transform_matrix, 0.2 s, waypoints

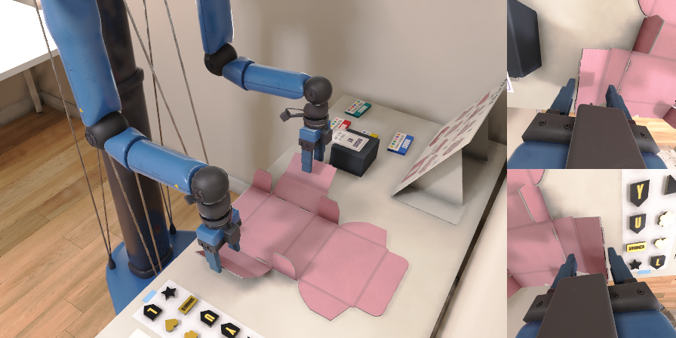R 440 -222 93, 6 7 -100, 0 -100 -7, 60. L 440 194 93, 6 -7 -100, -1 -100 7, 60. Base. Camera 893 -769 937, -43 64 -64, 83 56 0
right matrix: 0.998 0.002 0.061 0.440 -0.002 -0.998 0.069 -0.222 0.061 -0.069 -0.996 0.093; gripper: 0.060
left matrix: 0.998 -0.005 0.062 0.440 -0.001 -0.998 -0.066 0.194 0.062 0.065 -0.996 0.093; gripper: 0.060
base: 0.000 0.000 0.000

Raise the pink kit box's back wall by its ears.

right matrix: 0.995 0.005 0.099 0.443 -0.002 -0.998 0.062 -0.220 0.099 -0.062 -0.993 0.123
left matrix: 0.995 -0.008 0.099 0.444 -0.002 -0.998 -0.061 0.192 0.099 0.060 -0.993 0.123
